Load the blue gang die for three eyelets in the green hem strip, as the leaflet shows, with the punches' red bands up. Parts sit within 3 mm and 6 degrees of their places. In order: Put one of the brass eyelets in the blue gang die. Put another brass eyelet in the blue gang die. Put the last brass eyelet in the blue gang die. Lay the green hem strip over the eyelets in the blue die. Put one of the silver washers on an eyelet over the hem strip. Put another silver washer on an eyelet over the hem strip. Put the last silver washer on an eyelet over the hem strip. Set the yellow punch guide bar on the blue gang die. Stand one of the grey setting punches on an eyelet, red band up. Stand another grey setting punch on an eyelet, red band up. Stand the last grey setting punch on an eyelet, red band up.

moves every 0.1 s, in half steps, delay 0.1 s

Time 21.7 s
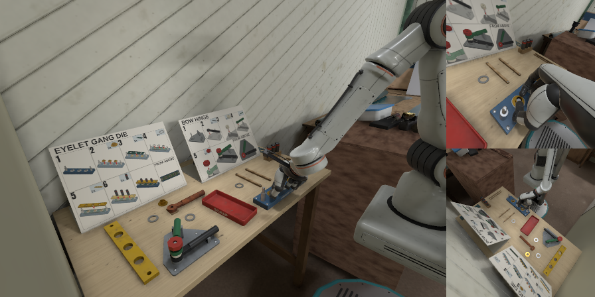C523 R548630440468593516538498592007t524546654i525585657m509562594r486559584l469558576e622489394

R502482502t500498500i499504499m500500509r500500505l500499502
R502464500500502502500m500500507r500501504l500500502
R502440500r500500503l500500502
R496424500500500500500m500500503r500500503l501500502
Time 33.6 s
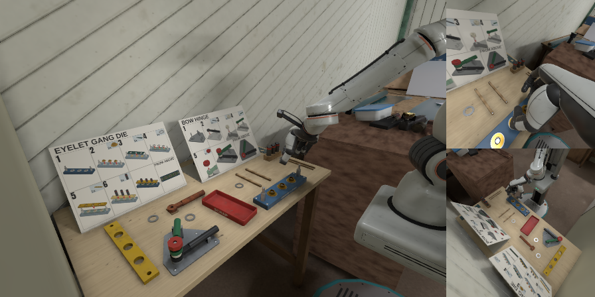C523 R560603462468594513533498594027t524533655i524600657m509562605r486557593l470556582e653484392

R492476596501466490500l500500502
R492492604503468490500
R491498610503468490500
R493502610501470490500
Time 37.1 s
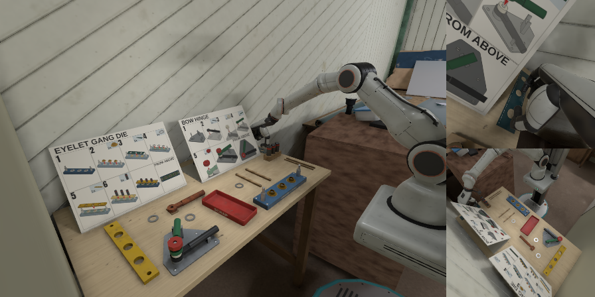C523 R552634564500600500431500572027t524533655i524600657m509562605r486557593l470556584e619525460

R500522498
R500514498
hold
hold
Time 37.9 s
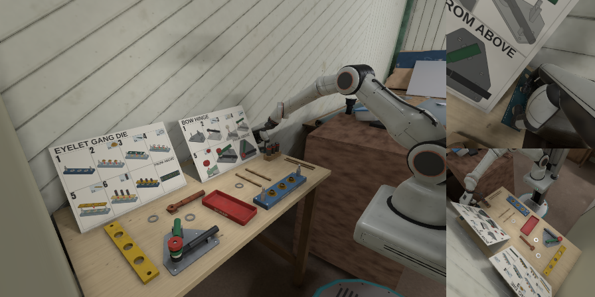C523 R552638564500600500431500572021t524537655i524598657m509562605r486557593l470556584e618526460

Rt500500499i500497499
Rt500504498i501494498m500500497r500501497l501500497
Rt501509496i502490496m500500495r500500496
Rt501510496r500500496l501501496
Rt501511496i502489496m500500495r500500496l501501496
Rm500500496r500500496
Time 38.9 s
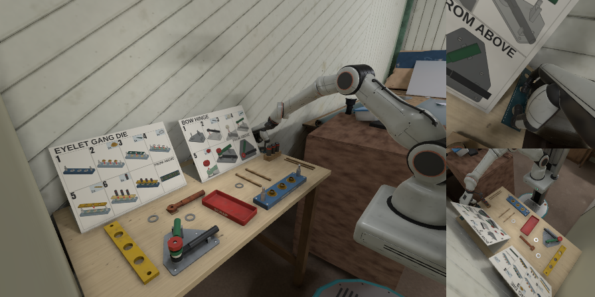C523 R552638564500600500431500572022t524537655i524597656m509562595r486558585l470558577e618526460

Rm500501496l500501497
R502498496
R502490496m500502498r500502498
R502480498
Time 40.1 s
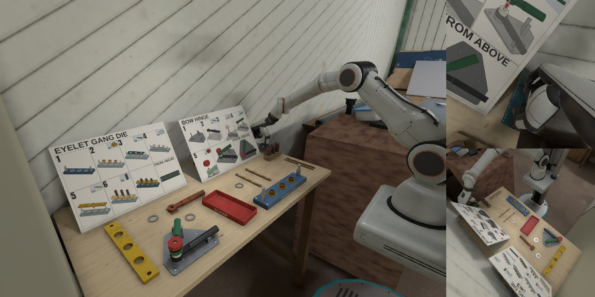C523 R552632564500600500431500572023t524537655i524597656m509564589r486561579l469559573e619524459

R502436498
R502420496
R509408489
R522412476
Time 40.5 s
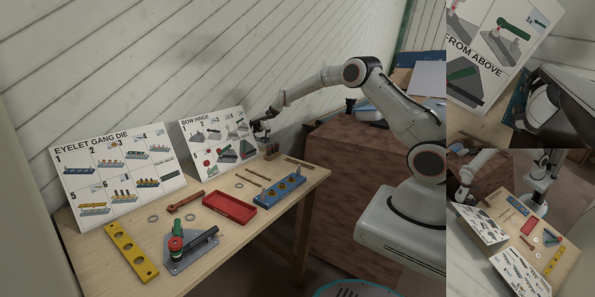C523 R552620564500600500431499572023t524537655i524597656m509564589r486561579l469559573e621519456

R544436455498500498500
R561468437496498498500
R572488425496498498500
R574496422494498496500
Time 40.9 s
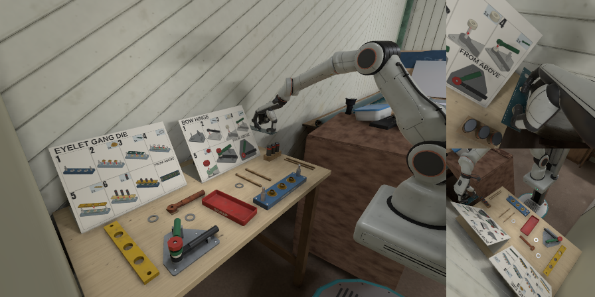C523 R560607555500600500431500572023t524537655i524597656m509564589r486561579l469559573e627506446

R570500421494498496500
R569502419494496496500
R561502415494496496500
R551504410494496496500
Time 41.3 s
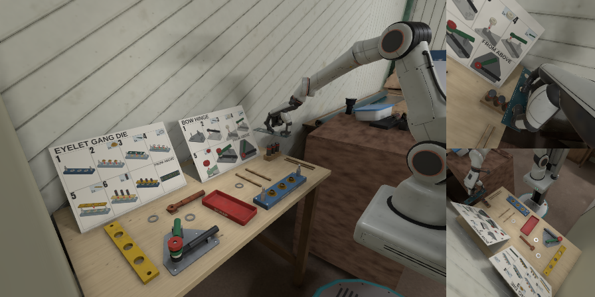C523 R576606538502600499429502571023t524537655i524597656m509564589r486561579l469559573e635495433

R540504403496494498500
R530506398498488500500
R517506393498486502500
R507510392498486502500
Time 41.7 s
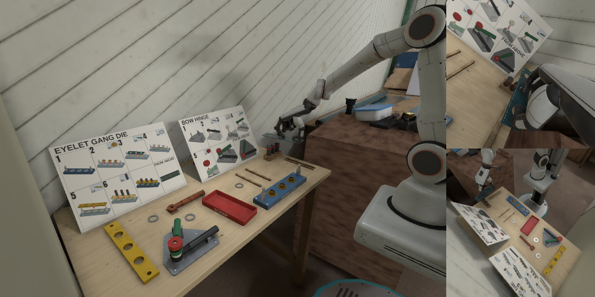C523 R585607518502600498426503567023t524537655i524597656m509564589r486561579l469559573e642488418

R500524400498486504500
R497542409498486504500
R497564438
R497580462500496502500
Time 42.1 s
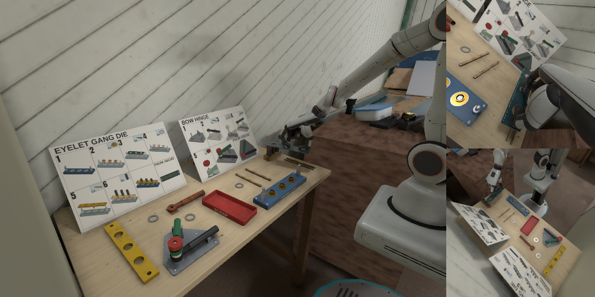C523 R585612497500600500420500560023t524537655i524597656m509564589r486561579l469559573e646485405

R500586480
R503580492500500502500
R504564498
R504544500
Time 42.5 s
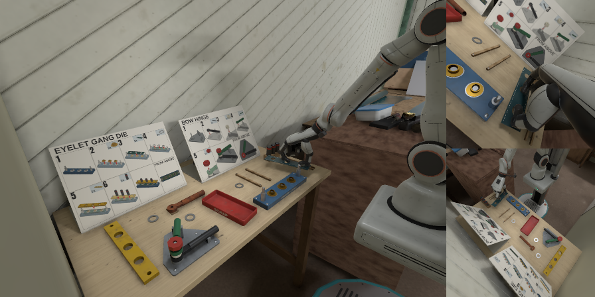C523 R584629492499600499419499558023t524537655i524597656m509564589r486561579l469559573e642487415

R502530498
R502522498
R502514498
hold
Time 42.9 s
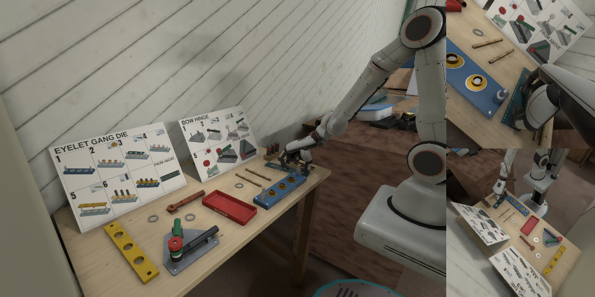C523 R585637492498600499419499558023t524537655i524597656m509564589r486561579l469559573e639490421

hold
R500500500t501510497i501490497
R500502500t501504499i501496499
Rt500499500i500501500
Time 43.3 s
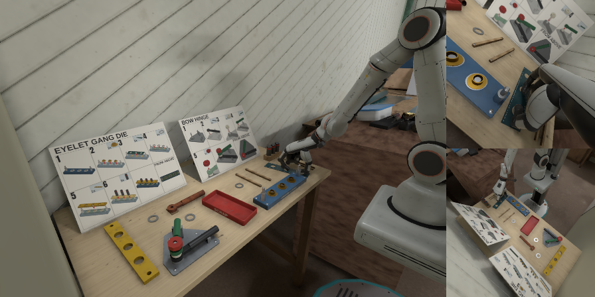C523 R585638492498600500419499558023t524537655i524597657m509564589r486561579l469559573e639490422

hold
Rt499498500i499502500
R500498498t499500500i500501500
R500482498t500498500i500503500
R498466500500498500500t500496501i500505501m500500501r500500501l500500501
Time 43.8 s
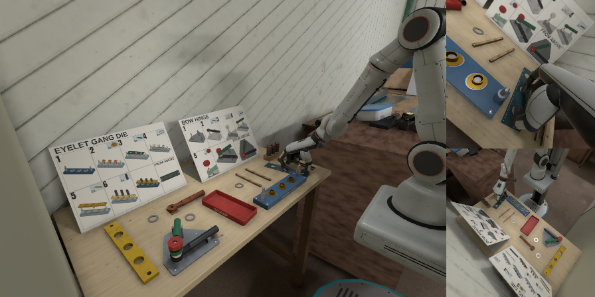C523 R585638492498600500419499558024t524536655i524598656m509564589r486561579l469559573e639490422

R496468504500488500500i499503501m500499507r500499502l501498505
R496482504500476500500m500497511r500497509l500498504
R496490504500468500500m500498511r500498505l501497508
R496494502500464500500m500500508r500496506
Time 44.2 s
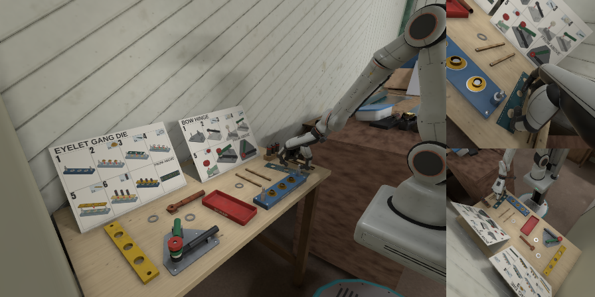C523 R584633492498600500414499551029t524532655i523602657m509562596r486559583l469557576e640489419

R496498504500462500500m500500505r500497505l501499506
R498500504498464500500m500500503l501500503
R498498504498464500500r500500503
R496498502498464500500r500501502l500500501
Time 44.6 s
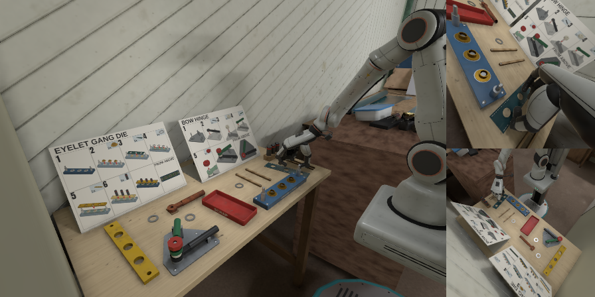C523 R583632493499600500403499525029t524531656i523602657m509562605r486555591l470555583e640491425

R494498502498464500500t499500500l500500501
R494498504500464502500r500501502
R494498504500464502500
R494498504498464500500
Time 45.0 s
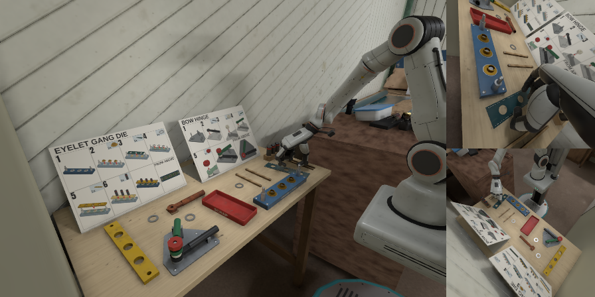C523 R581631493499600500400499497029t523531656i523602657m509562605r486556593l470555585e638494431

R492496505498464500500
R492496505500464500500
R492498503500464500500
R490498503500464500500
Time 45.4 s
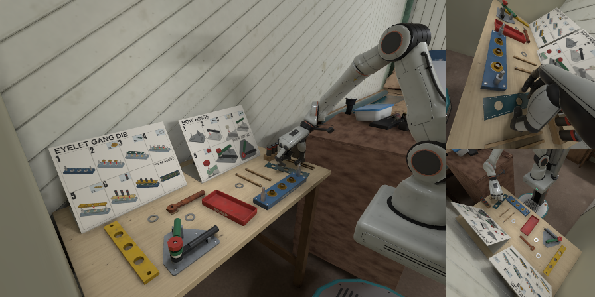C523 R580631495499600500405499469029t523531656i523602657m509562605r486557594l470555585e636498437

R492498505500464500500
R494500504500464498500
R494502502498464498500
R494504502498464500500
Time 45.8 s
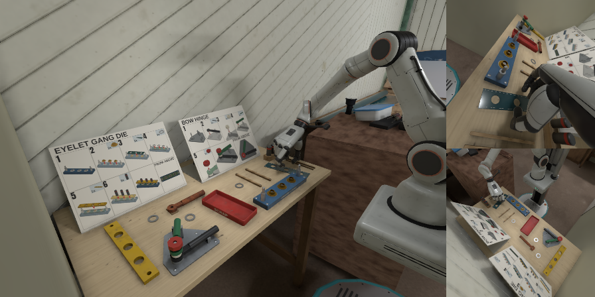C523 R578631496499600500417499445029t523531656i523602657m509562605r486557594l470555585e632502443

R496506502500464500500
R498506500500466500500
R498506498500474498500
R500506500500480498500
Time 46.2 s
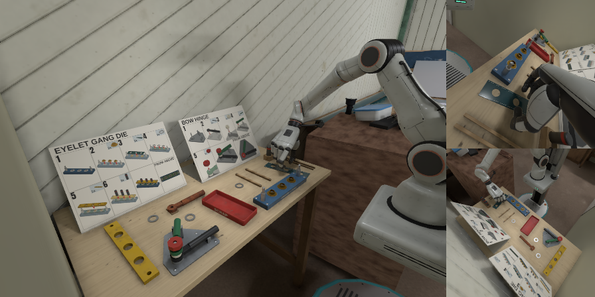C523 R577632496499600500435499424029t523531656i523602657m509562605r486557594l470555585e628507448

hold
hold
R502498498500500500500
hold
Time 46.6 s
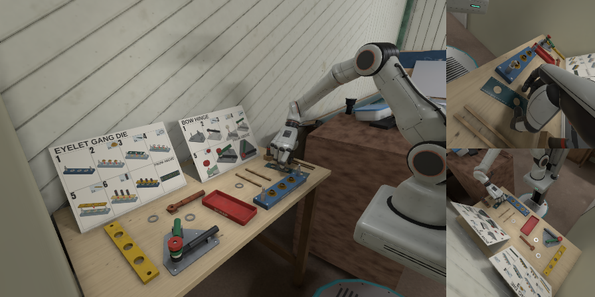C523 R577633496500600500442500418029t523531656i523602657m509562605r486557594l470555585e626509449

R500500498
R500508498
R500518498
R500522500
R500518500t501502499i501497499
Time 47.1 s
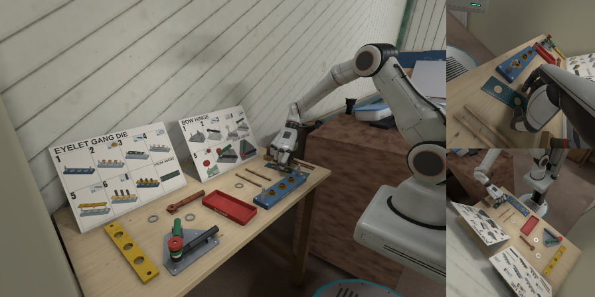C523 R577635496500600500442500418029t523531656i523602657m509562605r486557594l470555585e626510450

R502510498500500500500t501505499i501495499
R502502498t501504499
R502500498500502500500t500502500i499500500
Rt500505499i500497499m500500499r499500499l500500499
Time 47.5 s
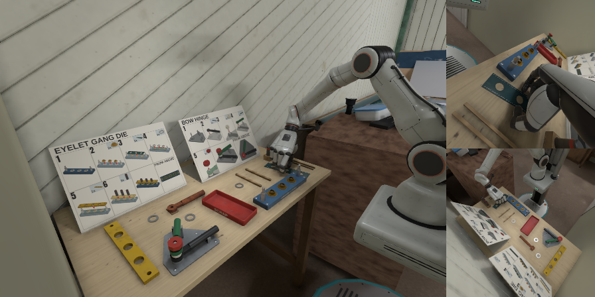C523 R577638496500600499442499419026t523533655i524599656m509562605r486557594l470555585e625512451

Rt501508498i501494498m500500496r500500496l501500496
Rt501510497i501491497m500500495
Rm500500495r500500496l501501496
Rm500500495r500500496l501501496
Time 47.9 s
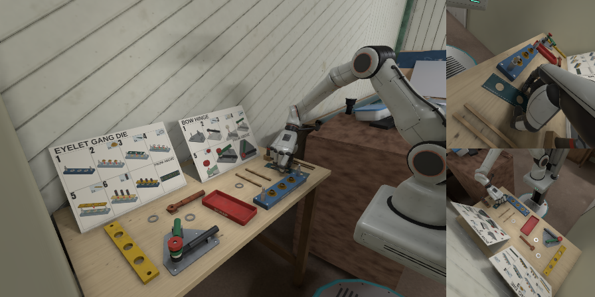C523 R577638496500600499441499419026t523533655i524599656m509562601r486557590l470556582e625512451

Rm500500496r500500496
Rm500500496r500501496l500501497
Rm500500496r499501496l500501497
R500492498m500500496r499501496l500501497
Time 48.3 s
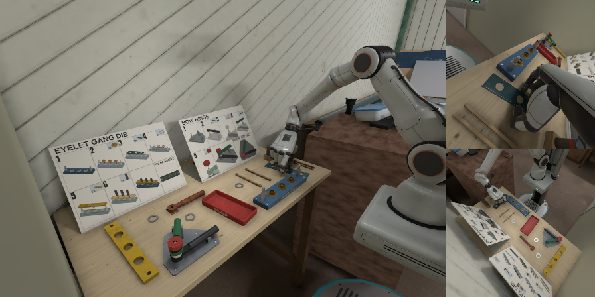C523 R577638496500600499441499419026t523533655i523599656m509562596r487557586l470557577e625511451

R500482498m500500496r500501496l500501497
R502470498
R502460498m500502498r500502498l500501498
R502442500
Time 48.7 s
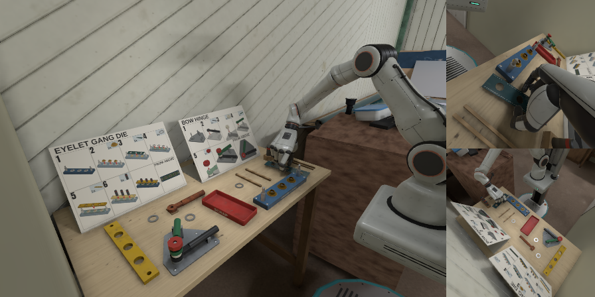C523 R577635496500600499441499419026t523533655i523599656m509562591r486558581l469558574e626510450

R500430500
R500428498m500501499r499502499
R500434498
R500448498
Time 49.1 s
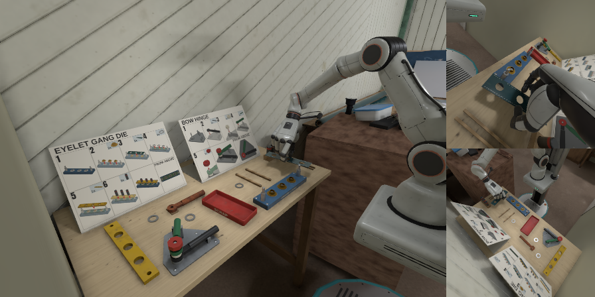C523 R577621496500600500441500419027t523533655i523599656m509564590r486560580l469559573e628505444

R500464500
R500482500
hold
hold
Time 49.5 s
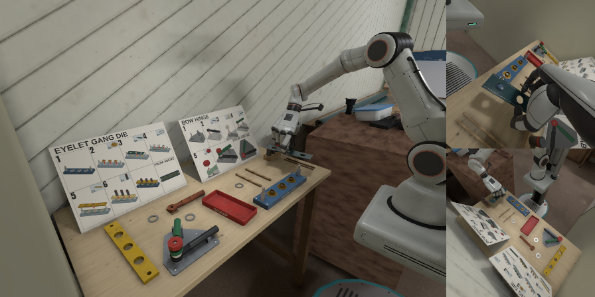C523 R577613496500600500441500419027t523533655i523599656m509564589r486561579l469559572e629502442

hold
hold
R502498498 B500506500
B501515500
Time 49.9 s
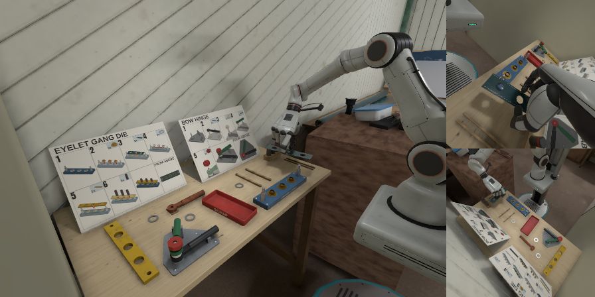C523 R577613496500600499441499419027t523533655i523599656m509564589r486561579l469559572e629503442

B502526500
B503536500
B504545500
B505552500
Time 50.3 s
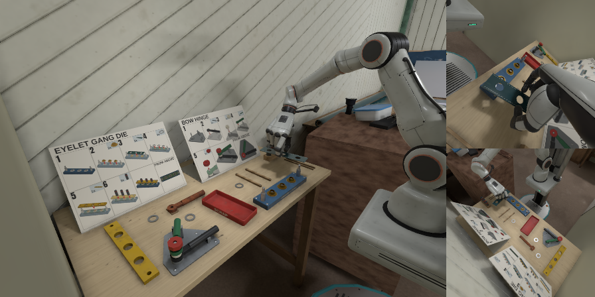C523 R567613488500600499441499419027t523533655i523599656m509564589r486561579l469559572e621503435

B505560500
B505563500
B505565500
B506568500
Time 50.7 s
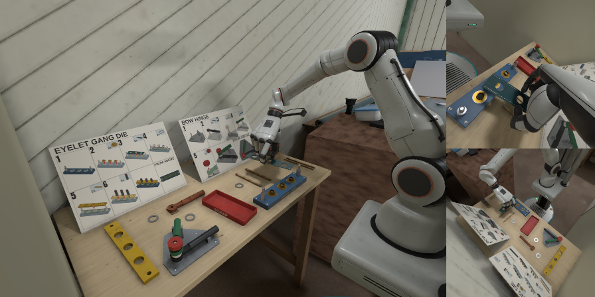C523 R547613471500600499441499419027t523533655i523599656m509564589r486561579l469559572e602503419

B506565500
B505563500
B504557500
B504550500
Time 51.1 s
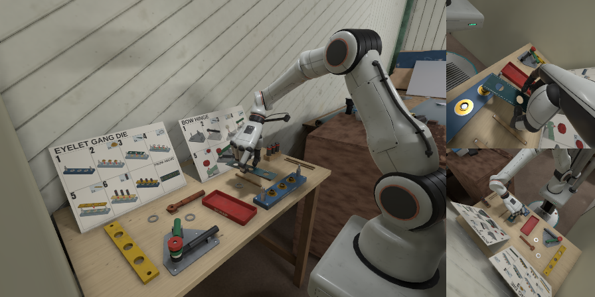C523 R525613453500600499441500419027t523533655i523599656m509564589r486561579l469559572e580503401

B504543500
B503534500
B502524500
B501512500
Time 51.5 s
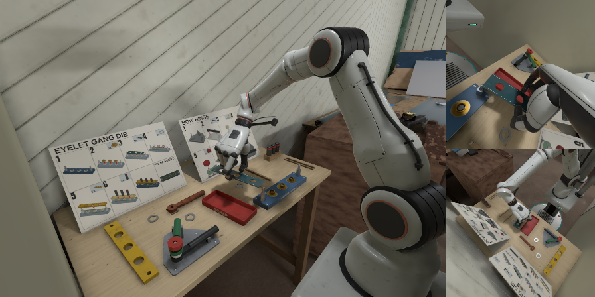C523 R512613442500600499441500419027t523533655i523599656m509564589r486561579l469559572e565503388

hold
hold
hold
hold
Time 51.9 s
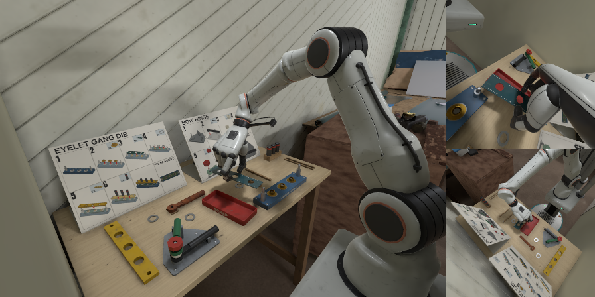C523 R511613441500600499441499419027t523533655i523599656m509564589r486561579l469559572e563503387

R500488498
R502476498
R506462498500502500500
R510456501500506500500
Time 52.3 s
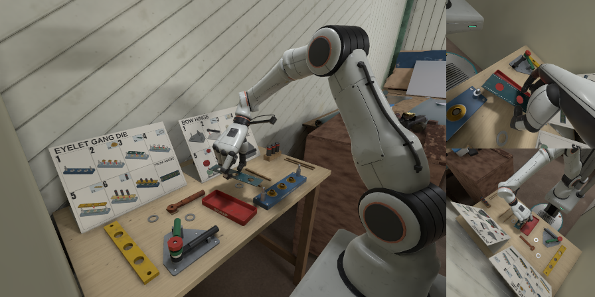C523 R511610441500600499441499419027t523533655i523599656m509564589r486561579l469559572e563502386

R516466503500520500500
R524484506500532500500
R533492509500536500500
R541494509500536500500
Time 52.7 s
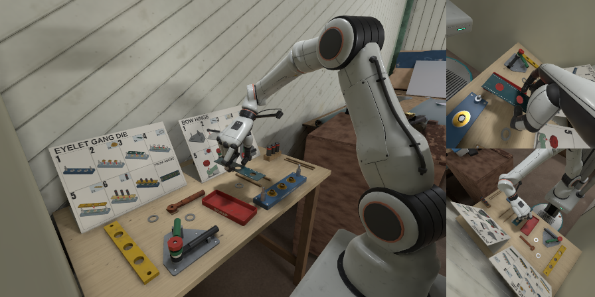C523 R515604442500600499428500430027t523533655i523599656m509564589r486561579l469559572e567498382

R542496507500536500500
R536498507500536502500
R536498507502538500500
R536498507502536500500
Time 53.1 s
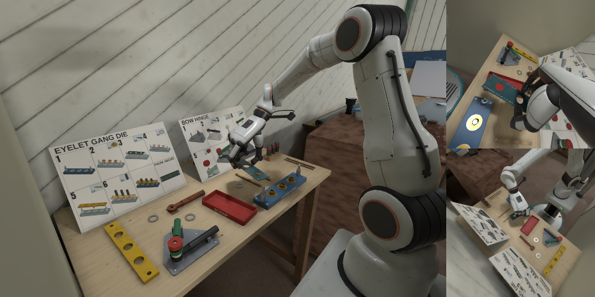C523 R523604444500600499412499453027t523533655i523599656m509564589r486561579l469559572e574494377

R536496507502536500500
R538498507502536500500
R538498505502536500500
R536498505500536500500
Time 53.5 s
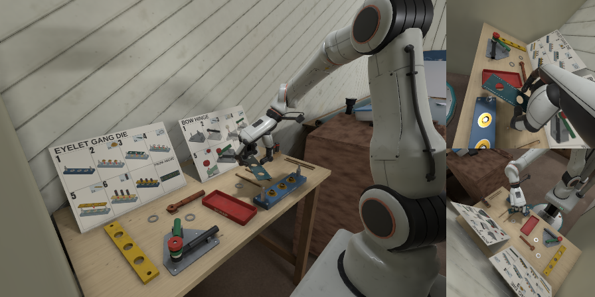C523 R530604446499600499402499479027t523533655i523599656m509564589r486561579l469559572e578491370

R536496505500536500500
R538498505502536500500
R538498503502536500500
R540498503502536498500
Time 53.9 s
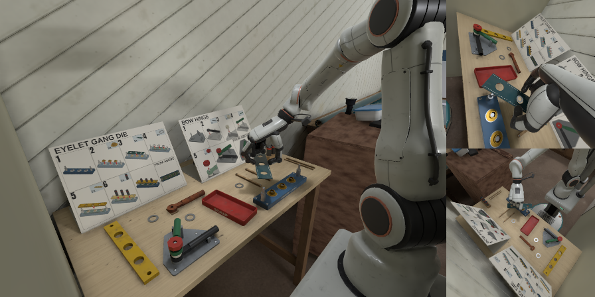C523 R538604448499600499400499507027t523533655i523599656m509564589r486561579l469559572e582488363

R538498505502536498500
R538498505500536500500
R538498503500536500500
R540498503502536498500
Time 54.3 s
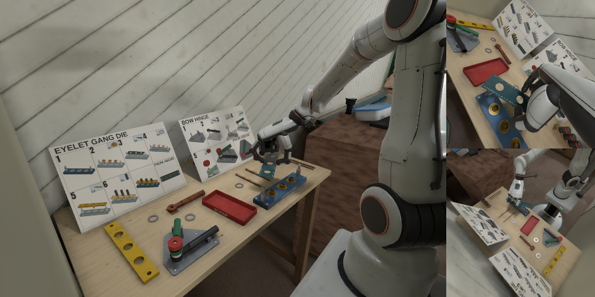C523 R547604449499600499406499535027t523533655i523599656m509564589r486561579l469559572e584486356

R538498503502536498500
R536500503500536498500t500510497i502491497
R532504503500536498500
R528510502502534498500
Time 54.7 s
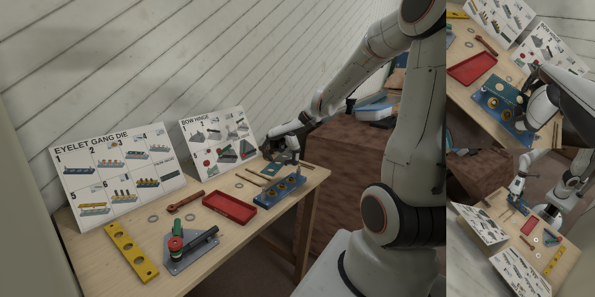C523 R555604450499600499420500560027t523533655i524599656m509564589r486561579l469559572e585485348

R526530500502526498500
R524554500502518498500
R516576501
R506582500
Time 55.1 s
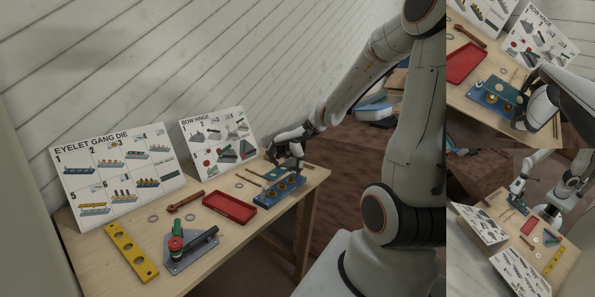C523 R560612450499600500432499573027t523534655i524599656m509564589r486561579l469559572e585485347

R500570500
R498546498
R498524498
hold
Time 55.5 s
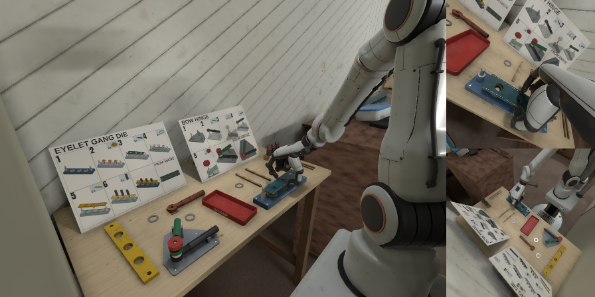C523 R560626450499600500432500573027t523534655i524599656m509564589r486561579l469559572e586487358

R500498498500500500500
R500498498
hold
hold
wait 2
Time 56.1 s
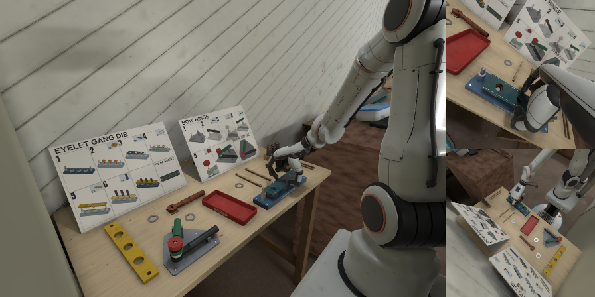C523 R560626450499600500432500573027t523534655i524599656m509564589r486561579l469559572e586487359

R500500500
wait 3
R500502500500502500500
R500508502
R500512500500502502500
R500510500500504502500
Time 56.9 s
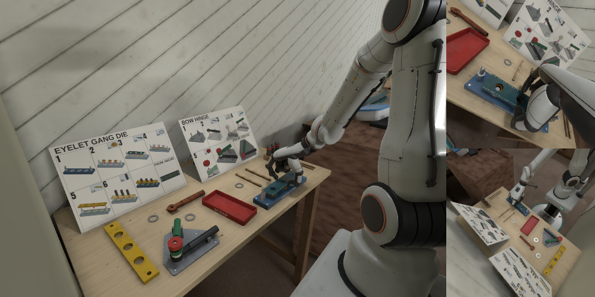C523 R560627451500600500432500574027t523534655i524599656m509564589r486561579l469559572e586487360

R500504500
hold
hold
hold
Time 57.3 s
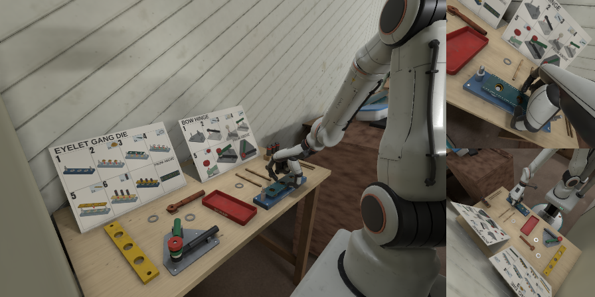C523 R560629451499600499434499575027t523534655i524599656m509564589r486561579l469559572e586487361

R500504498500500502500
R500510498
R500514498
R500514500
R500508500
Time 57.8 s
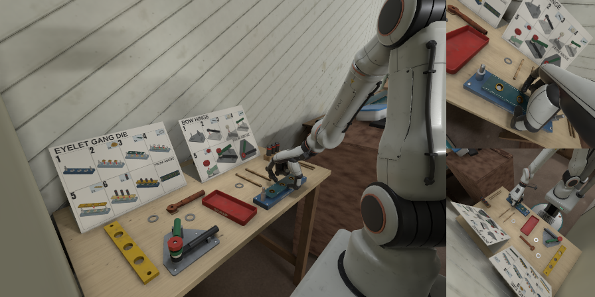C523 R560631451498600499434499575027t523534655i524599656m509564589r486561579l469559572e586488363

hold
R500498498
hold
R500500498t501508498i500494498
Rt500503499i500498499
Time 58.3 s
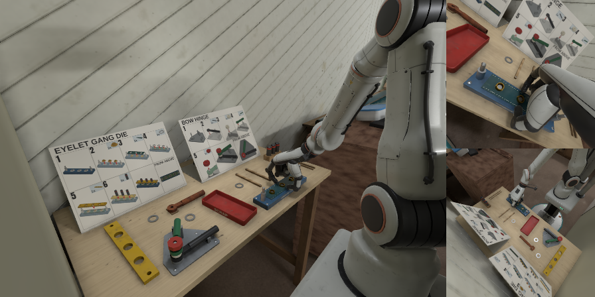C523 R560632451498600499434499575027t523534655i524599656m509564589r486561579l469559572e586488364

R500502500t500499500i500501500
Rt500498500
Rt500497500i500502502
hold
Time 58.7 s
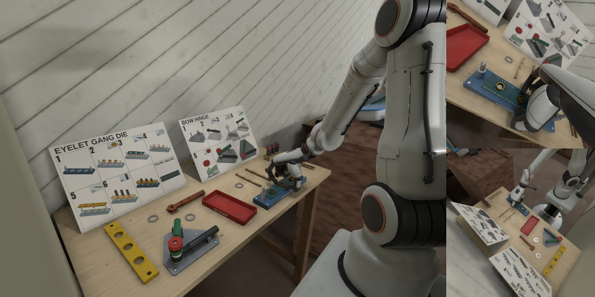C523 R560632451498600499434499575029t523532655i524601657m509564589r486561579l469559572e586488365

R500496498t500499501i500501501m500498506r500500504l501498504
R500482498l501498505
R498462498t501505499i499498498m500498515r500497513l501497511
R486440495t501505499i500496499r500497511l501498509
R473428492498502500500i500496499
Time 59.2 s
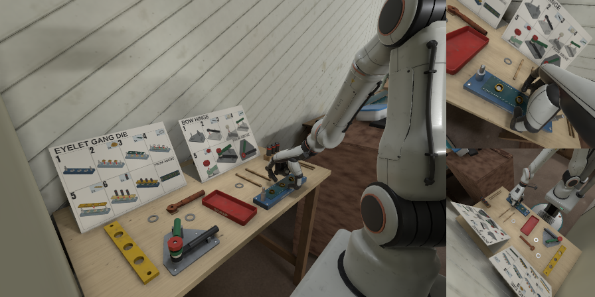C523 R560628451498600499434499575028t523532656i524601657m509562597r486559586l469556578e586487361

R465442491494510498500i500499500
R463460491492522497500i500499500
R461474491490526497500t500502499i500498499
R464482493492524499500t500504499i501495499m500500497r500500497l500501497
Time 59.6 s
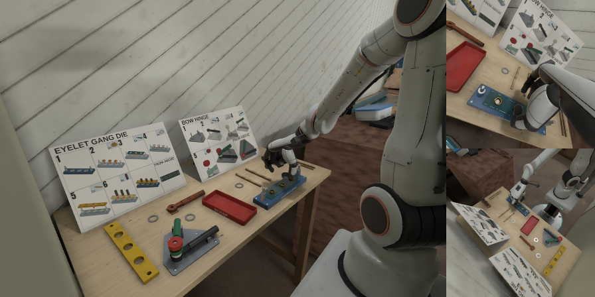C523 R553616449499600496440502580023t524536655i524598657m509562605r486557594l470555585e584485349

R464486493492522499500t500501500i500499500m500500501r500499500l501500500
R463490491492522497500m500500501r500500501l500500501
R461492491494520498500
R459494491494520500500t500499500
